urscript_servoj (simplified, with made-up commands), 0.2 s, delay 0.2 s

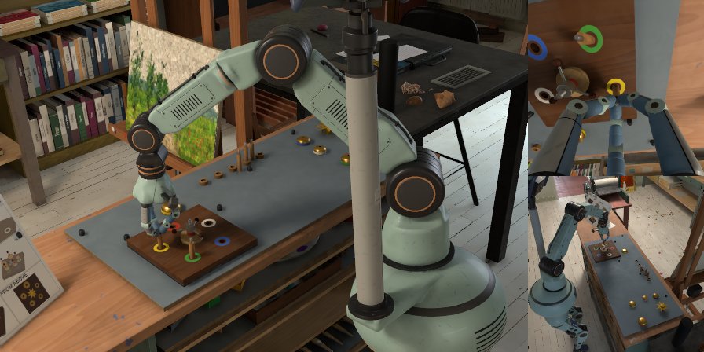R joints -38 35 87 -5 52 -12, 440 345 984, 2 1 -100, 60 80 2, 1, tips 0 -8 145, 10 5 145, -6 3 145. Torso joints 302. Base. Camera -737 1057 1877, 65 -58 -49, -68 -73 -3
servoj([-0.6619, 0.6175, 1.5189, -0.0868, 0.9080, -0.2174])
rq_move(253)
set_thumb([0.000, -0.008, 0.145])
set_index([0.010, 0.005, 0.145])
set_middle([-0.006, 0.003, 0.145])
set_torso([0.302])
set_base([0.000, 0.000, 0.0000])

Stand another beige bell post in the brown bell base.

servoj([-0.6629, 0.6189, 1.5151, -0.0908, 0.9201, -0.2146])
rq_move(248)
set_thumb([0.000, -0.011, 0.145])
set_index([0.012, 0.006, 0.145])
set_middle([-0.008, 0.004, 0.145])
